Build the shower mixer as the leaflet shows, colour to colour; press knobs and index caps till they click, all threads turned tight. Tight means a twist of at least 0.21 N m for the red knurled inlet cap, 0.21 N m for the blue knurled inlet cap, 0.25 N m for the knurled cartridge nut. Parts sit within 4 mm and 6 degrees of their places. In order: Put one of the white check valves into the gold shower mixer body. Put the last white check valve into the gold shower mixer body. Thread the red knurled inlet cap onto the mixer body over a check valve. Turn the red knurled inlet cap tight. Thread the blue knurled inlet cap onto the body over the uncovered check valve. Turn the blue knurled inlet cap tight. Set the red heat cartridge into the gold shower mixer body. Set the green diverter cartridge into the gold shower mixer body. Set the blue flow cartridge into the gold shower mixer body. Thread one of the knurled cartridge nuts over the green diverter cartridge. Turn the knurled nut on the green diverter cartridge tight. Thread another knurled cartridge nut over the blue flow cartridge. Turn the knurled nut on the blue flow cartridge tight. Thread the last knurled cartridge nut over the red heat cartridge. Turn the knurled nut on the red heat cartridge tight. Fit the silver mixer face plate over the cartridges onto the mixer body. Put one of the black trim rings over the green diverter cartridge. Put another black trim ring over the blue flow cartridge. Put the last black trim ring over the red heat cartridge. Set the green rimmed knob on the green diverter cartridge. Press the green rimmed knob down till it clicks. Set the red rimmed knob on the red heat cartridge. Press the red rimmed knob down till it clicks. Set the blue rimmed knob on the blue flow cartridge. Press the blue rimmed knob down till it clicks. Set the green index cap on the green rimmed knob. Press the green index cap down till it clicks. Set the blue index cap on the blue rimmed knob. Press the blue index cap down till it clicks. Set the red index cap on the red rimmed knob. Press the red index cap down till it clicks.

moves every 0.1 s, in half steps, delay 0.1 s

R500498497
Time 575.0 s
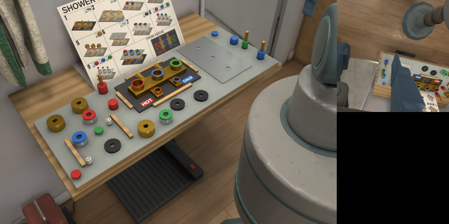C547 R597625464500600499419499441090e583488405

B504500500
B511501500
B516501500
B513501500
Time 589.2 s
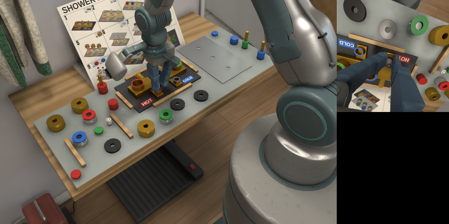C547 R483677441498600498422497438014e521533404

R501510499
R501506499
hold
hold
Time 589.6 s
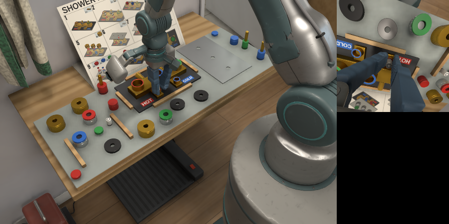C547 R483679441498600498422497438014e520534405

hold
R501498499500500500510
R501498499500500500509
hold
hold
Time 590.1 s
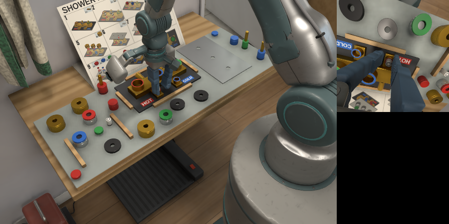C547 R483679441498600498422497438023e520534406

hold
R500496497
hold
R500498497
hold
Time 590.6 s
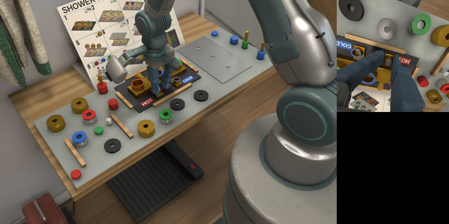C547 R483679440498600498422497438023e520534405

hold
hold
R501482499
R497466497500504500500
R485458487500518500500
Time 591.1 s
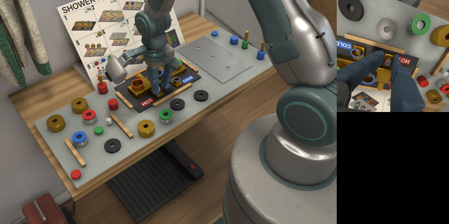C547 R483678440498600498422497438023e520534405

R464464474500538500500
R436480456500564500500
R415494446501586499500
R405504439500598497500
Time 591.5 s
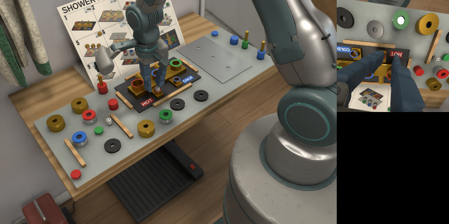C547 R476672436498600498409497460023e520531399

R404506437499602499500
R406506437500604500500
R409506440500604500500
R420510446500594500500
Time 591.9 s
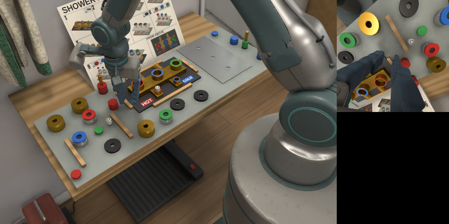C547 R456673423500600500404500529023e508535392

R436516456499578501500
R462518472499548501500
R486518488499520501500
R499510499
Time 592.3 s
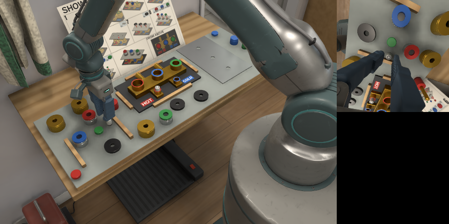C547 R443677414501600500433501574023e500541388

R503504500
hold
hold
hold
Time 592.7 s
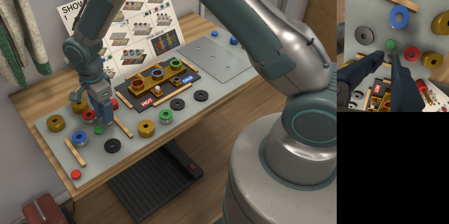C547 R442679414501600499434501575023e499542388

hold
hold
hold
R503496500500502500500
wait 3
R506510503
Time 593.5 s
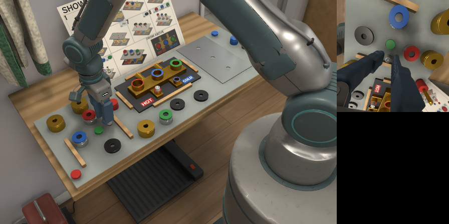C547 R442678414501600499435501576023e499542388

R507522504
R507532504
R503530500
R504522496
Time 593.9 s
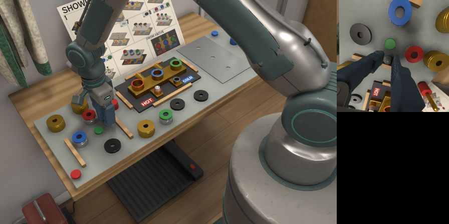C547 R443683415501600499435501576023e497544390

R504510496
R506502497
hold
hold
R503498500500500500484
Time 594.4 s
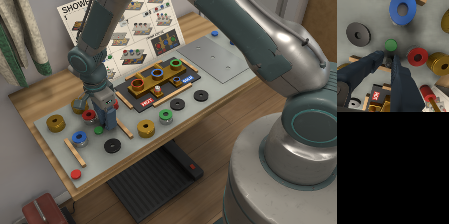C547 R443686414501600499435501576023e496546390

hold
hold
hold
hold
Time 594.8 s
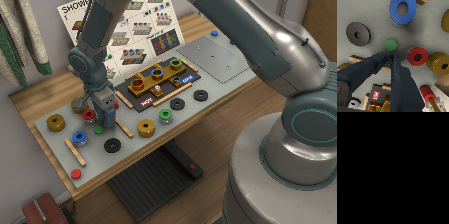C547 R443686414501600499435501576014e496546390

hold
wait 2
R501482499
R504468499501498501500
R515462507501488501500
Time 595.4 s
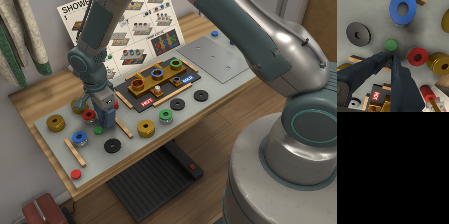C547 R443685414501600499435501576014e496546390

R532468519500476500500
R557472539500458500500
R577474554500442500500
R591474560500430500500
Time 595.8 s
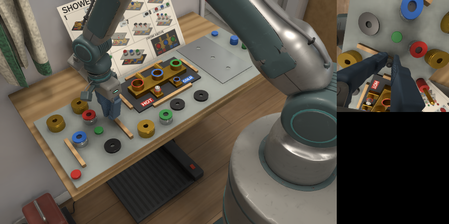C547 R449679418500600500423500564014e502540391

R594476563500428500500
R594476563501428501500
R595476564501428501500
R595476561500428500500
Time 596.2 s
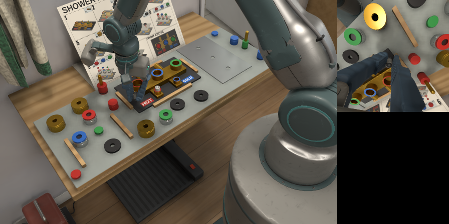C547 R467674431499600499402499519014e514534397

R595476564500428500500
R595476564500428500500
R594478563500432500500
R581490555500440500500
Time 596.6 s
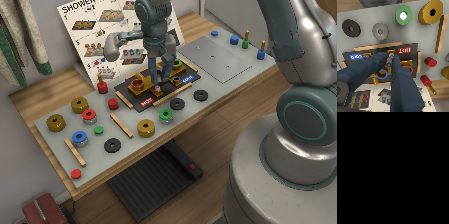C547 R486670444498600498405497469014e526529403

R566504545501450499500
R539514526501468499500
R515516510
R501510501
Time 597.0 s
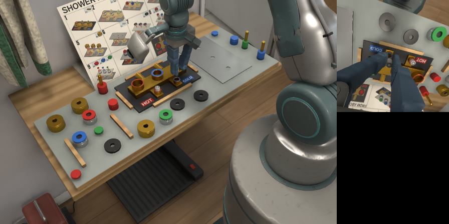C547 R499670454498600497421496438014e533529408

R499504499
R500500497
hold
hold
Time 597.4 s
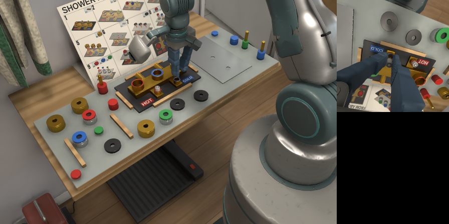C547 R499672454498600497422497438014e532530409

R501498499
hold
hold
hold
hold
R500498497
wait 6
R499510499
R497522500
R499528499
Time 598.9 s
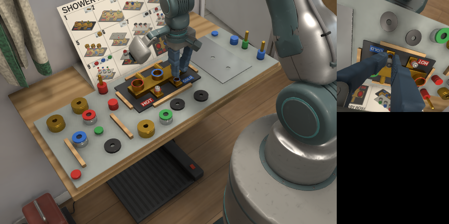C547 R499673454498600497422497438014e532531410

R500522500
R503516497
R501510499
hold
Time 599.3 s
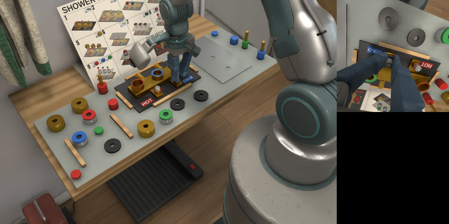C547 R499678454498600497422497438014e530534413

hold
hold
R501498499500498500510
R501498499500498500509
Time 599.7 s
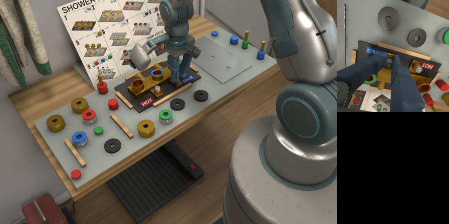C547 R499679454498600497422497438014e529534413

hold
hold
hold
R500498497
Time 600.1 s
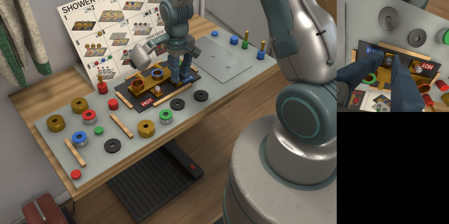C547 R499679454498600497422497437023e529534413

R497498497
hold
hold
hold
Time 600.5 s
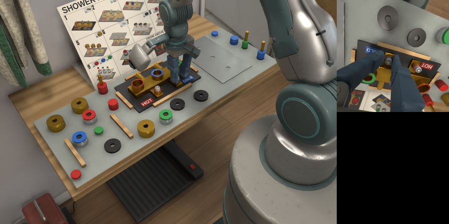C547 R498679454498600497422497437023e529534413

R500482497
R499466496500498500516
R485458487500484500500
R466464477500466500500
R440480464500442500500
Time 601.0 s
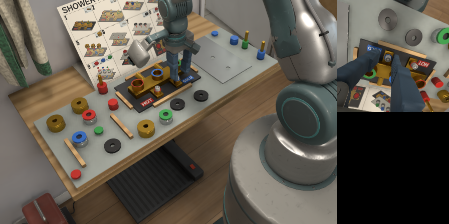C547 R496673452498600497427497432039e530531408

R419494453501422499500
R409502446503410500500
R408502447501406501500
R412504449500408500500
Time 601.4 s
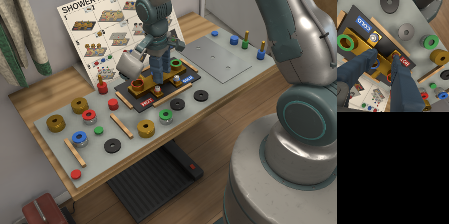C547 R482672444500600498466498406039e523532404

R412504455500408500500
R412504457501408501500
R413504459500410503500
R421508465500420503500
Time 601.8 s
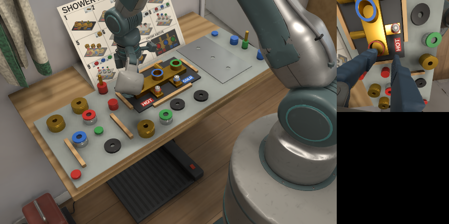C547 R462673434502600499539498408039e510537398

R435514473500434503500
R462518484501460501500
R485518493501482501500
R499510499
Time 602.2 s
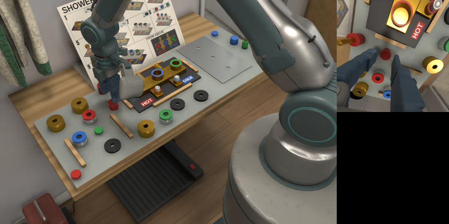C547 R451676429501600499571499429039e504541396

R503504500
hold
hold
hold
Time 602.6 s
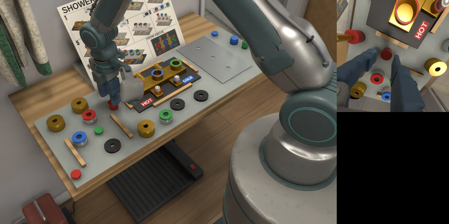C547 R450678429501600500572499431039e503542396

hold
hold
R504496501
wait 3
R504510501
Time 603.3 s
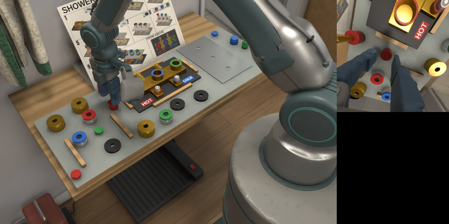C547 R450678429501600500572499431039e503542396

R506522503
R504530501
R503528500
R500520500
